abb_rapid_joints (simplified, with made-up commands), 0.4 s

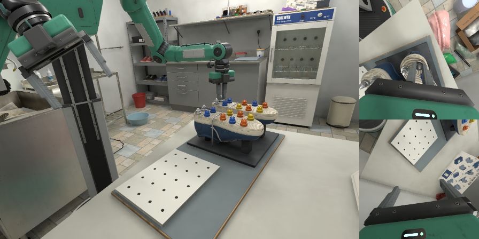R joints 24 5 -35 116 24 -102 60, 517 13 365, 31 36 -88, 14 90 42, 110. L joints -32 29 37 106 41 -92 -32, 245 601 171, 0 -1 -100, 18 98 -1, 16. Torso joints 901. Base. Camera 952 9 439, -82 42 -38, 48 88 -7
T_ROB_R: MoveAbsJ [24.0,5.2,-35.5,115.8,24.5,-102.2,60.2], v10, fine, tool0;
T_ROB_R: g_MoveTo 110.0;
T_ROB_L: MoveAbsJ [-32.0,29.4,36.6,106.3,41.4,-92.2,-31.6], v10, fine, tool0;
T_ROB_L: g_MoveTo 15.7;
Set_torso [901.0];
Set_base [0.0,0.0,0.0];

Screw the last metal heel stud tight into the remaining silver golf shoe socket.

T_ROB_R: MoveAbsJ [24.1,5.1,-35.5,115.8,24.5,-102.4,60.3], v10, fine, tool0;
T_ROB_L: MoveAbsJ [-40.8,40.1,31.2,106.7,50.2,-82.5,-71.3], v150, fine, tool0;
T_ROB_L: g_MoveTo 0.0;
Set_torso [899.5];
